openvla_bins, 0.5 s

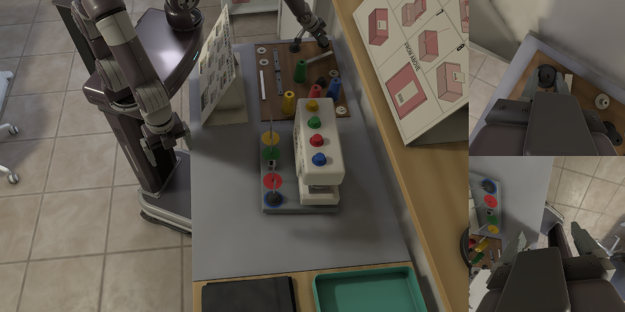R -172 -10 1035, 5 55 83, -89 40 -21, 94. L 399 -523 1726, 55 26 80, 40 75 -52, 33. Base. Camera 1226, -5 -55 -83

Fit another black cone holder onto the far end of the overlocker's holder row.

128 129 128 128 128 128 255 101 173 49 129 151 164 74 128 128 128
